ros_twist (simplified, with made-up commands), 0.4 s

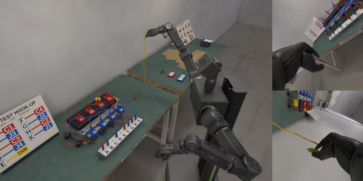R 450 -663 491, 83 -41 -39, 47 88 7, 3, tips 14 28 105, 13 50 106, 6 37 53, -8 36 47, -18 35 43. L 380 425 235, 30 12 -95, -92 29 -25, 15, tips 13 -20 105, 13 -59 106, 6 -37 62, -8 -34 55, -18 -33 50. Base. Camera 491 1095 1137, 2 -82 -58, -100 -3 1

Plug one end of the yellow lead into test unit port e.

right_twist: {linear: {x: -0.029, y: 0.131, z: 0.032}, angular: {x: 0.00, y: 0.00, z: 0.00}}
right_gripper: {position: 0.000}
right_thumb: {thumb_x: 0.000, thumb_y: 0.000, thumb_z: 0.000}
right_index: {index_x: 0.000, index_y: 0.000, index_z: 0.000}
right_middle: {middle_x: 0.000, middle_y: 0.000, middle_z: 0.000}
right_ring: {ring_x: 0.000, ring_y: 0.000, ring_z: 0.000}
right_little: {little_x: 0.000, little_y: 0.000, little_z: 0.000}
left_twist: {linear: {x: 0.000, y: 0.000, z: 0.000}, angular: {x: 0.00, y: 0.00, z: 0.00}}
left_gripper: {position: 0.015}
left_thumb: {thumb_x: 0.000, thumb_y: 0.000, thumb_z: 0.000}
left_index: {index_x: 0.000, index_y: 0.000, index_z: 0.000}
left_middle: {middle_x: 0.000, middle_y: 0.000, middle_z: 0.000}
left_ring: {ring_x: 0.000, ring_y: 0.000, ring_z: 0.000}
left_little: {little_x: 0.000, little_y: 0.000, little_z: 0.000}
cmd_vel: {linear: {x: 0.000, y: 0.000}, angular: {z: 0.000}}
